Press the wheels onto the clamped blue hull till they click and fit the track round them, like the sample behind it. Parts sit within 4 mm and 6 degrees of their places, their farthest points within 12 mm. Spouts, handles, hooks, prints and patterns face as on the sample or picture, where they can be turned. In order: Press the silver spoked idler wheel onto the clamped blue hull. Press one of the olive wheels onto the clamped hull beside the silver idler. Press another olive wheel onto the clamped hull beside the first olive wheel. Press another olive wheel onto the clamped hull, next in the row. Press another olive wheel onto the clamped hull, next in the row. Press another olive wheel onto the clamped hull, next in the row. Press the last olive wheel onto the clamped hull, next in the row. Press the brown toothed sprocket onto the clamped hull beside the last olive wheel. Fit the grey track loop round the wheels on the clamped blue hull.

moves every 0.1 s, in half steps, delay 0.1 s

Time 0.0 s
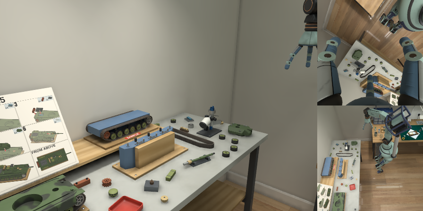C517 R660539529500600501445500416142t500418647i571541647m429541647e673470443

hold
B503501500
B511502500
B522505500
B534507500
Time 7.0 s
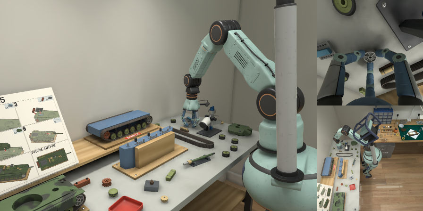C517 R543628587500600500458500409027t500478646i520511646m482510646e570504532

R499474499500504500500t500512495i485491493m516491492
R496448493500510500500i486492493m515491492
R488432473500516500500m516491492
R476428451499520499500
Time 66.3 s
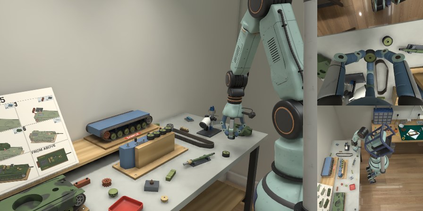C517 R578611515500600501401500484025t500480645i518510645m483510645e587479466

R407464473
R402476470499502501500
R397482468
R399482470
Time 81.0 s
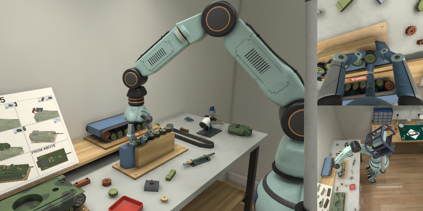C517 R478605477499600500400499496024t500480645i518509645m483511644e545494453

hold
R500526500i460478465m537477468
R500512500
R500504500
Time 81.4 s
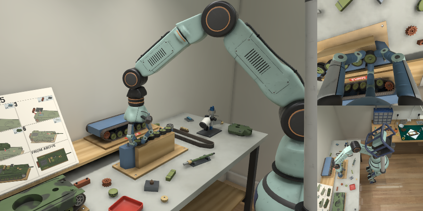C517 R478605477500600500400500496024t500480644i518508644m484511644e546494453

R500498500
R499496499
hold
hold
hold
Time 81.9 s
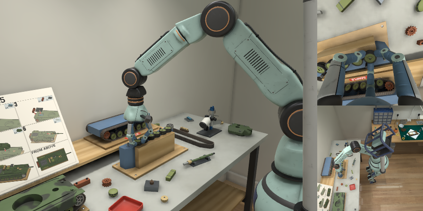C517 R477604477500600499400500496025t500480645i519508645m483512645e546494453

hold
R500498500t500518491i476487486m522486487
R500500500t500501500i499500500m501500500
Rt500498500i501501500m498501500
Rt500496500i503502500m497502500
Rt500494500i505504500m495502500
R500500500t500493500i506505500m493502501
R500498500t500495501i504504501m492502502
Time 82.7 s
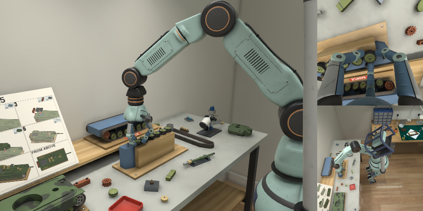C517 R477604477501600499400501496035t500474645i523511646m480514645e546494453

R500494500m492502502
R500474500m492501502
R496454496500502500500i500501500
R482462478500512500500m498500500
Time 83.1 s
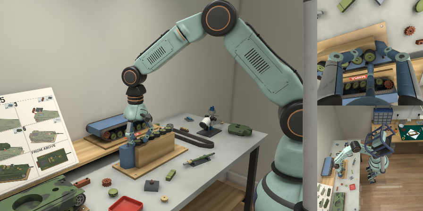C517 R477602477501600500400500496045t500470646i526514646m473516647e547493452

R465486458500526500500m502499500
R452506447500534500500m504499499
R446516441500536500500
R445520439500536500500m502500500
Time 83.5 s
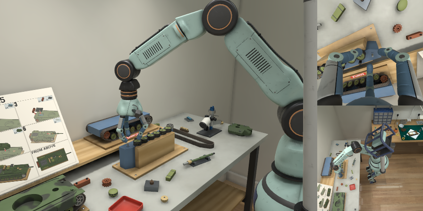C517 R469598467500600499401501516045t500470646i526515646m473515647e543495448

R447520440500536500500
R452522444500538500500
R457524452501538501500
R463538458501534501500
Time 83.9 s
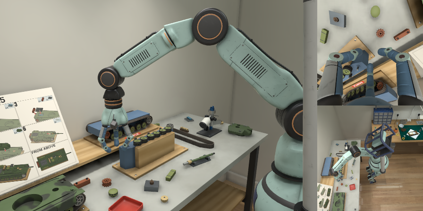C517 R458602455501600500410501543044t500470646i526515646m474515647e534502443

R467552463500530503500
R478566474499524501500
R488566487500516500500
R496546496500510500500
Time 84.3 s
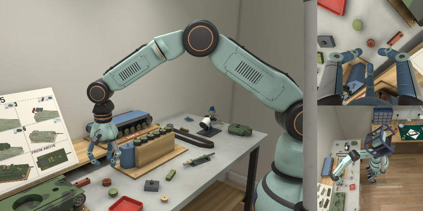C517 R452614448501600500421501561044t500470646i526515646m474515647e527511441

R499520499
R501506501
R501504501
hold
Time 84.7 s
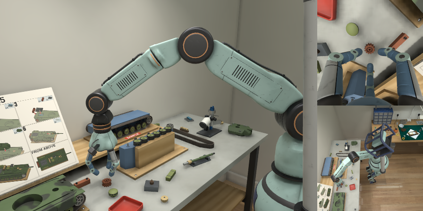C517 R452619448500600500422500563044t500470646i526515646m474515647e527512441

hold
hold
R501520499
R500540497500502500500t500504500i496498500m505497500
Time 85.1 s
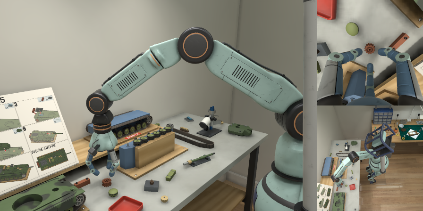C517 R452619448500600500422500563044t500470646i526515646m474515647e527512441

R500546497
R501538499t500504500i496498500
R501522499t500504500i496498500m505497500
Rt500504500i496498500
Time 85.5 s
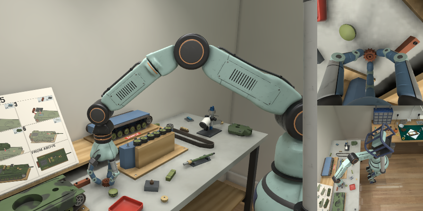C517 R452628447501600500423500564034t500475646i522513646m479512647e524517441

R500500500t500500501i500499500m501499499
Rt500508497i490494496m511493495
Rt500517492i478487488m522487487
Rt500523488i472484482m528484482
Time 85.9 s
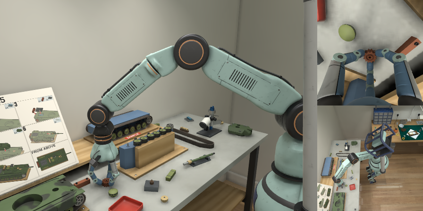C517 R452628447500600500423500564027t500478646i519511646m482510646e524517441

R500496500t500520490i475486484m525486484
R500478500i476487485m524487485
R501458501500498500500t500518491i477487486
R503434506500496500500
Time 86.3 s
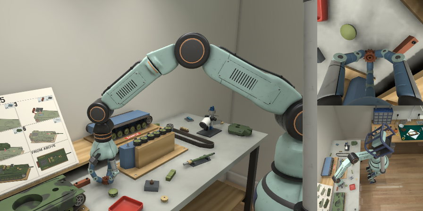C517 R452624447500600500423500563026t500478646i518511646m483510646e525514441

R507416513500496500500
R514412523500496500500
R522416534500494500500
R530426549500488500500
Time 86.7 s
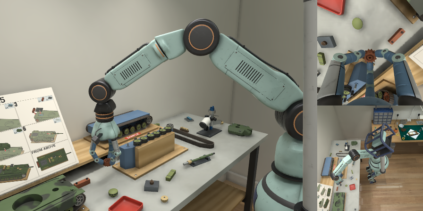C517 R454608451500600500421500561026t500478645i518511646m483510646e530507442

R537438556499484499500
R541448566499484499500
R544458569500486497500
R540466562500488497500
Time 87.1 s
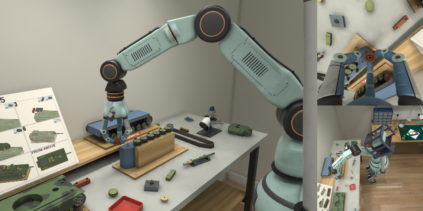C517 R464593466500600499414500551026t500478645i518511646m483510646e541496448

R532474550501490499500
R519484532500494500500
R508494514
R503498506501498499500
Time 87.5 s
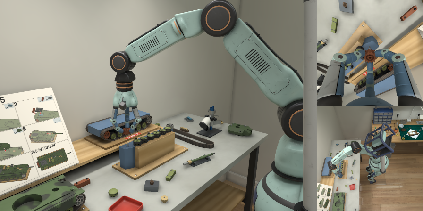C517 R468590473500600499411501546026t500478645i518511646m483510646e545494450

hold
hold
hold
hold
R500518500
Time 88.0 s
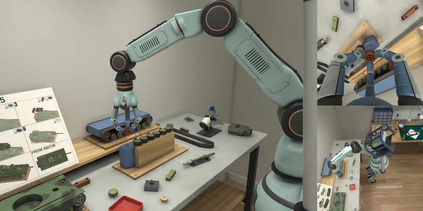C517 R469590474501600500411501546026t500478645i518511646m483510646e545494450

R500534500497500500500
R500540500
R499536501497500500500
R500528500
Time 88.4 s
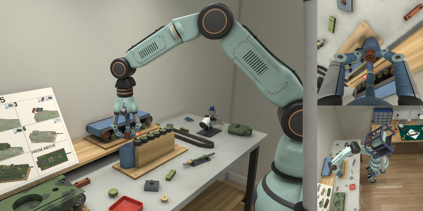C517 R468596474501600499411502546026t500478645i518511646m483510646e543496451

R500522500
R500520500
R500518500
R500510500
